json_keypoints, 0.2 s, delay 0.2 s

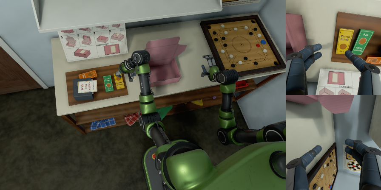R 611 -215 937, 93 0 -36, 36 0 93, 57, tips 0 -38 145, 12 36 146, -12 36 146. L 648 280 876, 14 -1 -99, -2 100 -1, 57, tips 0 38 145, 12 -37 147, -12 -37 147. Base. Camera 126 398 1900, 34 -17 -93, -24 -97 9
{"right": {"points": [499.4, -214.7, 979.4, 597.6, -215.2, 900.4, 625.3, -215.3, 972.7], "thumb": [0.0, -38.2, 145.1], "index": [11.5, 36.5, 146.1], "middle": [-11.5, 36.1, 146.2]}, "left": {"points": [631.4, 280.6, 995.3, 647.2, 318.4, 876.1, 648.6, 241.4, 876.8], "thumb": [0.0, 37.5, 145.3], "index": [11.5, -36.5, 146.7], "middle": [-11.5, -36.7, 146.8]}, "base": [0.0, 0.0, 0.000]}

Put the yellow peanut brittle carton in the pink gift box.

{"right": {"points": [498.5, -216.2, 979.2, 596.9, -216.5, 900.3, 624.5, -216.8, 973.1], "thumb": [0.0, -38.0, 145.1], "index": [11.5, 36.8, 146.2], "middle": [-11.5, 36.3, 146.3]}, "left": {"points": [630.8, 278.8, 996.1, 646.6, 317.1, 877.0, 647.9, 239.8, 877.4], "thumb": [0.0, 37.5, 145.5], "index": [11.5, -36.4, 146.8], "middle": [-11.5, -36.4, 146.9]}, "base": [16.0, 45.3, 0.000]}
